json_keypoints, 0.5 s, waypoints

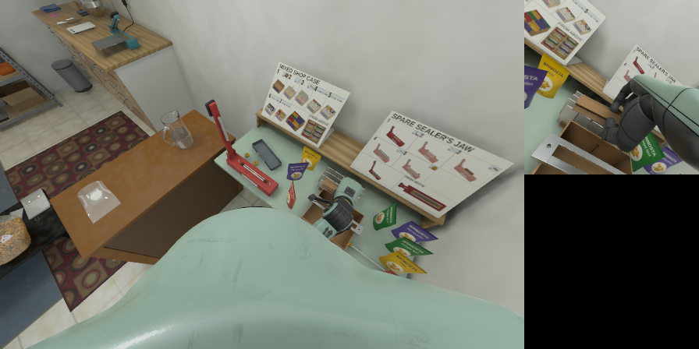R 389 -389 944, 27 -26 -93, 64 -67 37, 6, tips 23 38 129, 25 71 130, 8 54 75, -13 52 67. Camera 97 -8 1644, 51 -6 -86, -12 -99 0
{"arm": {"points": [356.8, -357.5, 1055.5, 380.5, -380.6, 939.4, 396.8, -397.8, 949.0], "thumb": [23.1, 38.2, 128.8], "index": [24.6, 71.5, 129.9], "middle": [8.3, 54.3, 75.4], "ring": [-13.4, 51.7, 67.4]}}

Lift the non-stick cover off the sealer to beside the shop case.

{"arm": {"points": [322.4, -385.8, 998.3, 319.8, -382.2, 878.0, 333.3, -396.9, 878.9], "thumb": [23.9, 48.0, 124.9], "index": [26.2, 62.1, 125.0], "middle": [8.2, 54.0, 76.2], "ring": [-13.3, 51.9, 67.5]}}
